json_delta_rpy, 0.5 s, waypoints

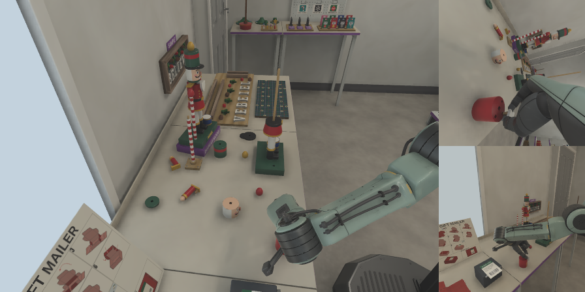R 565 149 87, -44 -36 -82, 56 -82 6, 6, tips 20 38 148, 21 74 151, 8 53 81, -14 50 73. Base. Camera 654 651 739, 18 -77 -61, -98 -20 -3

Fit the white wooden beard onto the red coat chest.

{"arm": {"position": {"x": 0.0, "y": 0.1, "z": -7.1}, "rotation": {"roll": 0.2, "pitch": -0.1, "yaw": -0.1}, "grip": 0.00, "thumb": {"thumb_x": 0.7, "thumb_y": 4.0, "thumb_z": -1.0}, "index": {"index_x": 1.3, "index_y": -4.1, "index_z": -1.1}, "middle": {"middle_x": -0.1, "middle_y": -0.1, "middle_z": -0.4}, "ring": {"ring_x": 0.0, "ring_y": 0.0, "ring_z": 0.1}}, "base": {"forward": -0.1, "left": 0.0, "turn_left": 0.0}}
